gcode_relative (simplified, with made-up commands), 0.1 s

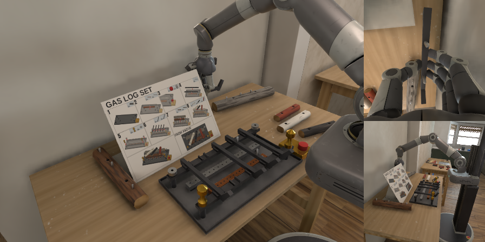R 757 -93 114, 6 -1 -100, 98 -20 6, 7, tips 0 -16 175, 30 14 178, 0 14 178, -30 14 178. Base. Camera -3 698 644, 64 -54 -54, -67 -74 -6

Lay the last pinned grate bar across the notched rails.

G91 G1 X-14.1 Y-18.4 Z7.7 A0.1 B-0.1 C-1.7 S0.0
